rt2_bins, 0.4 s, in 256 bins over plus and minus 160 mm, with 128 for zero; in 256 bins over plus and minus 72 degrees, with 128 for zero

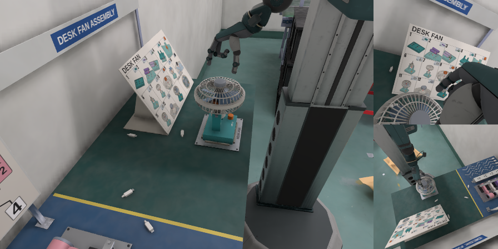R 20 -376 276, 24 -14 -96, -51 -86 0, 55, tips 15 -1 124, 15 94 125, 6 44 74. Base. Camera 728 -350 608, -76 -16 -63, -17 98 -4

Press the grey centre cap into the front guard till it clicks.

0 128 128 154 128 128 128 109 128 128 128 128 128 128 128 128 128 128 128 128
